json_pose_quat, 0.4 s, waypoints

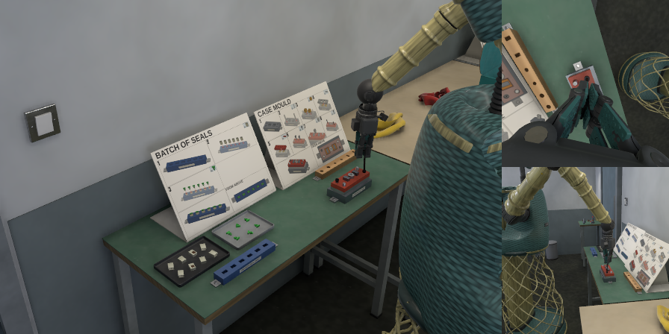R 693 -174 142, 0 0 -100, -95 30 0, 5. Base. Camera -655 904 1058, 78 -37 -50, -43 -90 0
{"arm": {"position": [0.693, -0.174, 0.142], "rotation": [0.000, -0.592, 0.806, 0.000], "gripper": 0.005}, "base": [0.000, 0.000, 0.000]}

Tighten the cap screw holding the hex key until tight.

{"arm": {"position": [0.703, -0.181, 0.142], "rotation": [0.001, -0.193, 0.981, -0.002], "gripper": 0.000}}
